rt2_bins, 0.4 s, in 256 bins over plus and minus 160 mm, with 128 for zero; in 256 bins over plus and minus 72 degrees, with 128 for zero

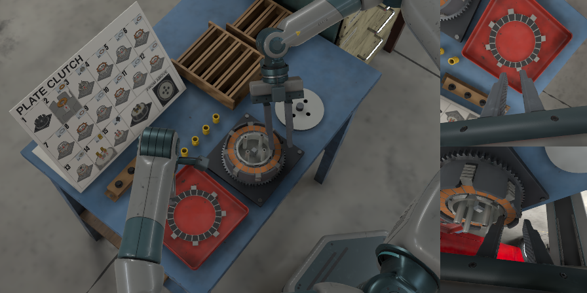R 474 -23 861, -52 46 -71, -70 -72 5, 36. L 587 276 907, 0 0 -100, -67 74 0, 24. Camera 191 574 2140, 28 -34 -90, -77 -63 0

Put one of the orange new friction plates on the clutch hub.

0 128 128 137 128 128 128 190 128 128 128 128 128 128 207
